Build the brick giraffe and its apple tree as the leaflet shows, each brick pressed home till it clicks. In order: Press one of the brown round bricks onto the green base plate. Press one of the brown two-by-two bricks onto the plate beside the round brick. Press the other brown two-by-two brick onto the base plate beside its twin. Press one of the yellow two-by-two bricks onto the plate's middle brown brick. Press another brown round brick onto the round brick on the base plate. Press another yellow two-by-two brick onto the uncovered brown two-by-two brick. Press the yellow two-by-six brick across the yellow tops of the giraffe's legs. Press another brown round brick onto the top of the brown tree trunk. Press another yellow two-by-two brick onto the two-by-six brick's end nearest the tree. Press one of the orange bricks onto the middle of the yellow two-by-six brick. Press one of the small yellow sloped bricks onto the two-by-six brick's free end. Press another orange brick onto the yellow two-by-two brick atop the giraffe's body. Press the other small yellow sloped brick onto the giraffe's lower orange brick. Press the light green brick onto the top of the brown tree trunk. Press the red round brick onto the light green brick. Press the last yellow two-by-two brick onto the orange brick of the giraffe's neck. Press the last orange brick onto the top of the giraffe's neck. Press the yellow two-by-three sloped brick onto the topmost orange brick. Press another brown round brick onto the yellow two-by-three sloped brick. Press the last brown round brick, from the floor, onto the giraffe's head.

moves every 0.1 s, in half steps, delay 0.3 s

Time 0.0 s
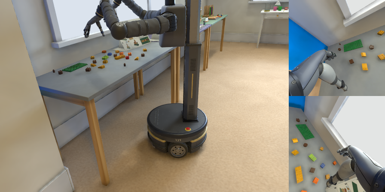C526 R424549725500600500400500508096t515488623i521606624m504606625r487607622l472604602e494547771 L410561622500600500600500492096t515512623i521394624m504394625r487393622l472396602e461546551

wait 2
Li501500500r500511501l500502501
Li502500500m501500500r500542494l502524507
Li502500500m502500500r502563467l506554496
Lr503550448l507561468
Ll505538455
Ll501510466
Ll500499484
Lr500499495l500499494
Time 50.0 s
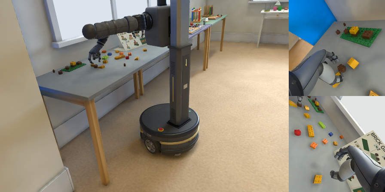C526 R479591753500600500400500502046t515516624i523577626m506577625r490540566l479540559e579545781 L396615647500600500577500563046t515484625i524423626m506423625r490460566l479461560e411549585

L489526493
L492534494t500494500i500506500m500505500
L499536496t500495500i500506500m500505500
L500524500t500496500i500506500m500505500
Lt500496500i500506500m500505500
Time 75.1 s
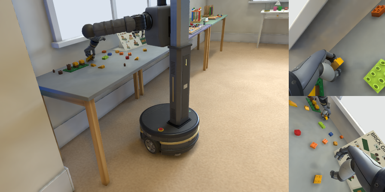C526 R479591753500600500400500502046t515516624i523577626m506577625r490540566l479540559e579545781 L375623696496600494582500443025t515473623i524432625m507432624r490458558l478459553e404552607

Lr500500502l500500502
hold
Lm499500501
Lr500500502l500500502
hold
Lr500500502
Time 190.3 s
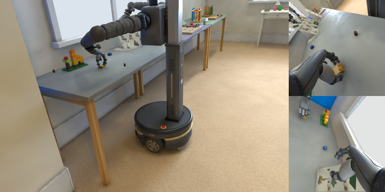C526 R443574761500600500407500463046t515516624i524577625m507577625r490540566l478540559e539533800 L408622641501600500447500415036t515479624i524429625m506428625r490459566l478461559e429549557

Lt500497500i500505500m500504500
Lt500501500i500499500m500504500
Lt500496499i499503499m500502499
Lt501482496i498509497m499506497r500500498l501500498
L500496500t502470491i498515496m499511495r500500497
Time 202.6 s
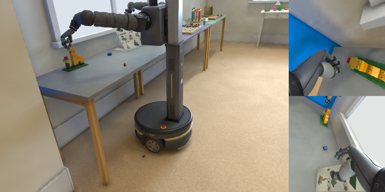C526 R443574761500600500407500462046t515516624i524577625m507577625r490540566l478540559e539534801 L351583638503598482594503534000t515458624i523449625m506450625r490459560l479459554e412529584

R496500495 L501500496 B500500553
L501500496 B500500562
B500500569
L501500497 B500500572
B500500573
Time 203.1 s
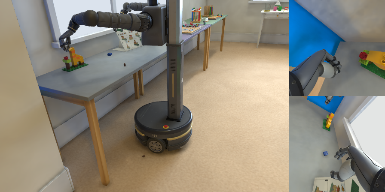C526 R430574748500600500413500450046t515516624i524577625m507577625r490540566l478540559e516533801 L356583615506598482589503546000t515458624i523449625m506450625r490459560l478459555e426529566

B500500570
B500500563
B500500554
L499498503 B500500543
B500500529
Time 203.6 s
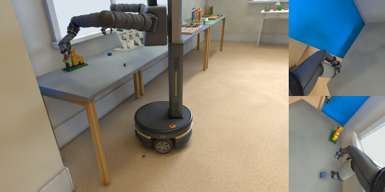C526 R410574720500600500430500429046t515516624i524577625m507577625r490540566l478540559e479533793 L375583571510598485573503568000t515458624i523449625m506450625r490459560l478459555e454529543

R501498504 L499500504 B500500514
L498500505
R501500504
hold
L502500499
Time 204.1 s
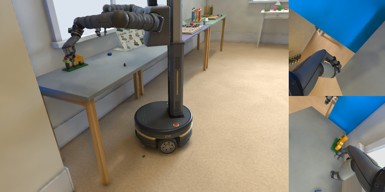C526 R404574706500600500439500421046t515516624i524577625m507577625r490540566l478540559e467533788 L386583554512598486565503576000t515458624i523449625m506450625r490459560l478459555e465529537

hold
hold
hold
R507508485t500505500i500495500m499495500
R517516464500502500500
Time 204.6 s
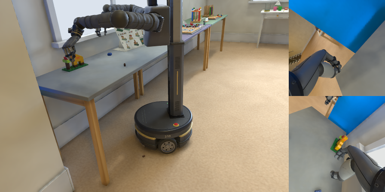C526 R404574706500600500438500421046t515516624i524577625m507577625r490540566l478540559e467534788 L386583554512598486565503576000t515458624i523449625m506450625r490459560l478459555e465529537

R528526441500504500500i500495500m500495500
R537536424500504500500t500503500i500496500m500496500
R543542411500506500500t500503500
R550546406500506500500t500503500e434488451
R556548406500506500500t501506499i499497499m500497499e429488442
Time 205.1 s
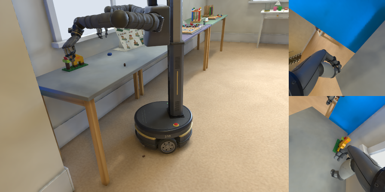C526 R410580694500600500437500422035t515521624i524571625m506571625r490540566l478540559e461533785 L386583554512598486565503576000t515458624i523449625m506450625r490459560l478459555e465529537

R561546407500508500500t500501500i499500500m501500500
R565546412500510500500t501504499i500497499m500497499
R569546417498510501500t500498501i500502501m500501501
R576546421497508499500t500499501i500501501
R580546426499508498500e430532384
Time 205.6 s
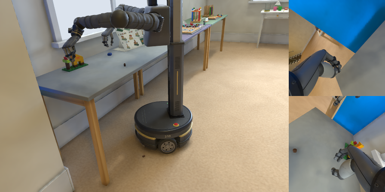C526 R425592669500600501432501427028t515526624i523568625m507568625r490540566l478540559e441532767 L386583554512598486565503576000t515458624i523449625m506450625r490459560l478459555e465529537

R578546433500508500500m500501500e441536372
R574546438500506500500e454544378
R560546452498504501500e470550396
R543548466500504500500e484550423
R523542481e492538458
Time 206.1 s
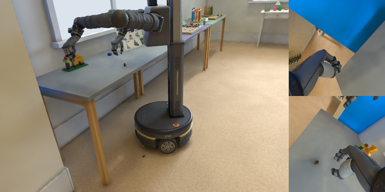C526 R446605650500600500427500432030t515524625i523569626m506569626r490540566l478540559e424541736 L386583554512598486565503576000t515458624i523449625m506450625r490459560l478459555e465529537

R509534495e499530485
R503518501e501516497
Re501502497
R500500500
hold
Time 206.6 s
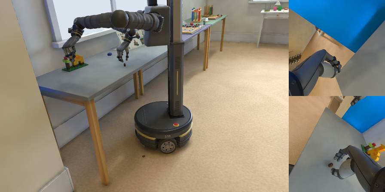C526 R452615645500600500426500433030t515524625i523569626m506569626r490540566l478540559e422551725 L386583554512598486565503576000t515458624i523449625m506450625r490459560l478459555e465529537

hold
R499520498t500505500i500494500m500495500
R501538496t500506500
R501538496i500493500m500494500
R499526498t500505500i500493500m500494500
Rt500504500i500493500m500494500
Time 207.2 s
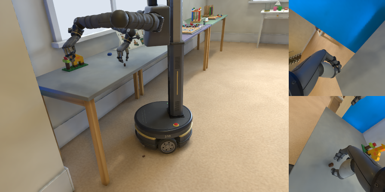C526 R452618644500600500426500433025t515527625i523566626m506567626r490540566l478540559e422554724 L386583554512598486565503576000t515458624i523449625m506450625r490459560l478459555e465529537

R501502502t500505500i500493500m500494500
Rt500505500i500493500m500494500
Rt500500499i500498499m500494500
Rt500505498i499495498m500498498
Rt501511496i499495497m500497497r500500498l501500498
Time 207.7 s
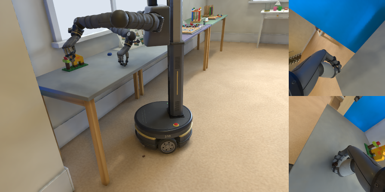C526 R452622644500600500426500433010t515533625i524557627m506558626r490540566l478540559e422556724 L386583554512598486565503576000t515458624i523449625m506450625r490459560l478459555e465529537

Rt501511497m500499498r500500497
R500498500t501509498i499496499r500500497l501500497
R498480501m499497499r500500497e498482501
R492460501498502501500r500500497l500500498e498468505
R470446504e498450530
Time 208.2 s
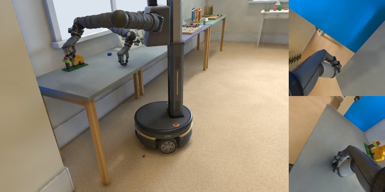C526 R452622644500600500426500433009t515533624i524556626m507558625r490540564l479540557e422556724 L386583554512598486565503576000t515458624i523449625m506450625r490459560l478459555e465529537

R444440509496500499500i499494498r500501497l500501498e505440557
R415444512495498498500
R398452516493498498500
R390456517493500498500r500501499l500501499e526460580
R390458517493500498500t502509498m500496498r500501498l500501498e525464559
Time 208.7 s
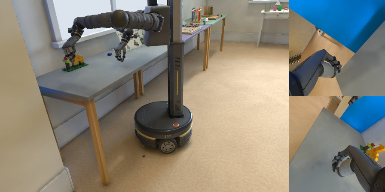C526 R444610645500600498426499433008t515534624i524556626m506558625r490540560l478540554e424544735 L386583554512598486565503576000t515458624i523449625m506450625r490459560l478459555e465530537

R389458515492500501500t502510497i498494497e522472545
R387458516492500501500r500501498e519478536
R388458518491500499500e515482526
R390458517491500499500r499501499e510486518
R390458517491500499500e504490505
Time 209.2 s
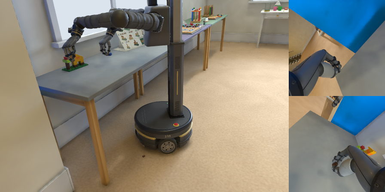C526 R413598649502600491426495433008t515534624i524556626m506557625r490542557l478542552e430535751 L386583554512598486565503576000t515458624i523449625m506450625r490459560l478459555e465529537

R390458517492500501500e498494494
R390460517494500500500e494502487
R391460516494500500500e488508479
R395460515494500500500e486510473
R403464514494500500500e484512467
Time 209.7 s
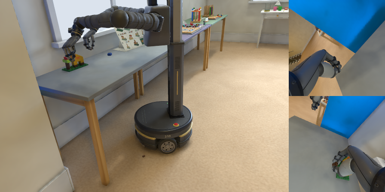C526 R383587654503599484426491433008t515534624i524556626m506557625r489543556l478542551e430533751 L386583554512598486565503576000t515458624i523449625m506450625r490459560l478459555e465529537

R417474512e482514462
R434482510498500501500e486512465
R458498506498500501500e492510477
R480512503
R492510503
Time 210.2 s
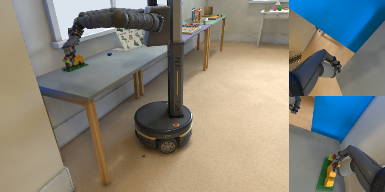C526 R356577657504598479426489434008t515534624i524556626m506557625r489543556l478542551e426536742 L386583554512598486565503576000t515458624i523449625m506450625r490459560l478459555e465529537

hold
hold
hold
hold
R502508495498502501500
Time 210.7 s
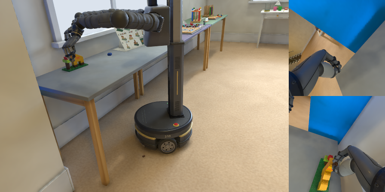C526 R353579658504598478426488434008t515534624i524556626m506557625r489543556l478542551e425537740 L386583554512598486565503576000t515458624i523449625m506450625r490459560l478459555e465529537

R503516490496504501500
R502516493
R499510498
R501504496
R501502491503500501500
R502502489513500502500
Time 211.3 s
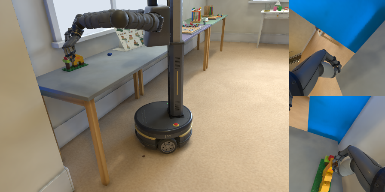C526 R353582656503597477425487435008t515534624i524556626m506557625r489543556l478542551e425539741 L386583554512598486565503576000t515458624i523449625m506450625r490459560l478459555e465529537

R502504489527500503500
R501504489529500505500
R500506494527500503500
R499506498516500503500
hold
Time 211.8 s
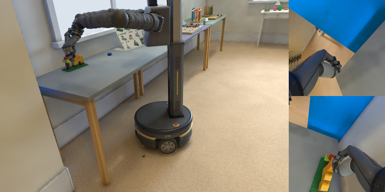C526 R353582655501599489425494434008t515534624i524556625m506557625r489543556l478542551e424534735 L386583554512598486565503576000t515458624i523449625m506450625r490459560l478459555e465529537

hold
R498508501t501513496i498492498m500495498
R500510500t502520493i498489496m500492496
R500514500t502524491i497486495m500490495
R499518503t503525490
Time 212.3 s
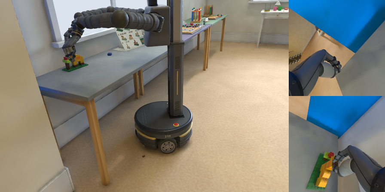C526 R353583654499600499425498434008t515534624i524556625m506557625r489543556l478542551e424532732 L386583554512598486565503576000t515458624i523449625m506450625r490459560l478459555e465529537

R501520502
R500520500501500497500
hold
hold
R501508502500500500500t501512496i498493497m499495498 L503488516503510501500t500499499i500501500m500500499r500500501
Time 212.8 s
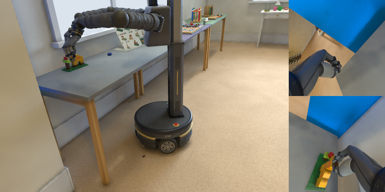C526 R353583654498600498425497434006t515535624i524555626m507557625r489543556l478542551e424533732 L386583554512598486565503576000t515458624i523449625m506450625r490459560l478459555e465529537

R501500502t500501500i500500501m500499500 L512476534505524502500t500507500i501492501m501491500r500500502l500500501
R499498504t500498500i500501500m500501500 L520478557508540504500t500516501i502485501m500486501l500500502
R499496503t500497500i500502500m501503500 L526488574511552507500t500519501i501482500m500481501r500500502
R501478502t500497499i500504499m500504499e503484501 L526496582513560506500i499486499m500487500r500500502l500500502e536504477
R506458504t500493500i501514501m500508500r500499502l500499502e506472506 L526500582514562504500r500500502
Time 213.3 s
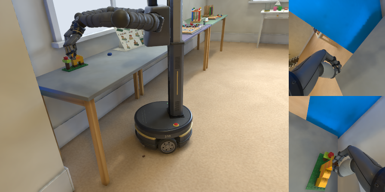C526 R353583655498600499425498434010t515533624i524556627m507558625r489543556l478542551e424532732 L388579561508599488577502564007t515464624i524442626m506442625r490459562l478459556e469529535

R527446524501506502500t500490500i499514499m500511500r500499504l500498504 L526500576513556502500i499497500r500500502
R551448548500512500500t500493501i499510499l500499504 L523500566513546500500l500501501
R572460573500518500500r500499506l500500503 L516500554508532499500r500501501
R585480587499522498500t500499500i500501500l500501503 L512500540506520500500r500501501l501501501
R591490591501524497500r500499505l501500502e562472599 L506500523504510501500
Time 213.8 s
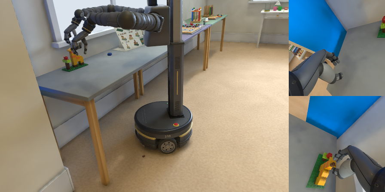C526 R357574658498600499423498436030t515524624i524570626m507568625r490541559l478540554e427525740 L394579581500600496598501521034t515478625i524428625m506429625r490459565l478460558e476531530

R592492589501524497500r500500502e566478592 L502500506
R591492585501524497500r500500501l501500501e567488585 L501500497500500500500
R586492582501522497500r500500501l500499501
R572492573501518497500
R559494560501514496500
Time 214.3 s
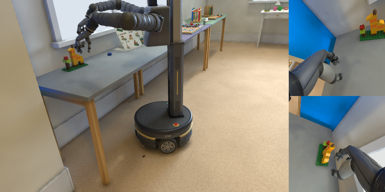C526 R380569681498600499411498454034t515522624i524572626m507571625r490540565l478540558e444519766 L396579588500600500600500508034t515478625i524428625m506429625r490460566l479461559e476531530

R542496543501508497500l501500501
R529498528501504497500l501500501
R515498514
hold
hold
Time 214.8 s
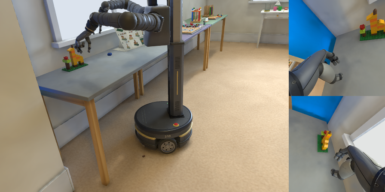C526 R396567698499600499406499466034t515522624i524572626m507571625r490540566l478539559e457521779 L396579588500600500600500508034t515478625i524428625m506429625r490460566l479461559e476531530

hold
B497500503
B487500513
B473499527
L508496497 B460499540
